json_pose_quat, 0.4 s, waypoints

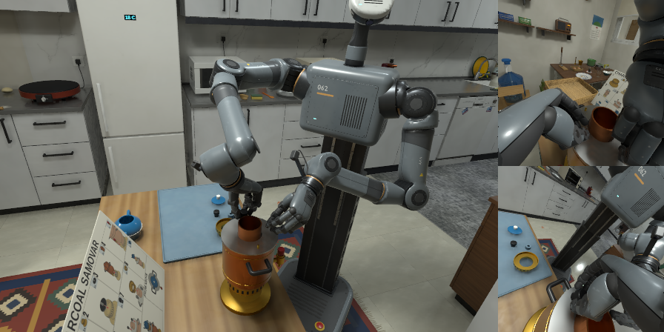R 553 -94 267, 1 1 -100, -98 21 0, 19, tips 17 27 124, 25 62 125, 6 64 125, -13 40 64. L 550 -2 266, 38 -60 -71, -84 -54 0, 5, tips 16 -36 124, 24 -57 124, 6 -57 125, -13 -41 66. Base. Camera 1148 270 781, -76 -45 -47, -53 85 5
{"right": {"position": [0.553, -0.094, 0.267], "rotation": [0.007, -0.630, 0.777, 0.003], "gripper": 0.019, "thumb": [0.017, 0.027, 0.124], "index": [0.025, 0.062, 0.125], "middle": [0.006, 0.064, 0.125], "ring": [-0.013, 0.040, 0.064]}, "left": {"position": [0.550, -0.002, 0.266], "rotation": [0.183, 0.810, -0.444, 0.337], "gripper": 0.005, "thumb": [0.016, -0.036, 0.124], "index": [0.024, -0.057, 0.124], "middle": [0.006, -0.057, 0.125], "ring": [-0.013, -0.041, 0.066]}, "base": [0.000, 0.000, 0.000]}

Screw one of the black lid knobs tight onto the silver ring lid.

{"right": {"position": [0.554, -0.094, 0.267], "gripper": 0.004, "thumb": [0.017, 0.030, 0.124], "index": [0.025, 0.060, 0.125], "middle": [0.006, 0.063, 0.124], "ring": [-0.013, 0.040, 0.063]}, "left": {"index": [0.024, -0.057, 0.125], "ring": [-0.013, -0.041, 0.065]}}
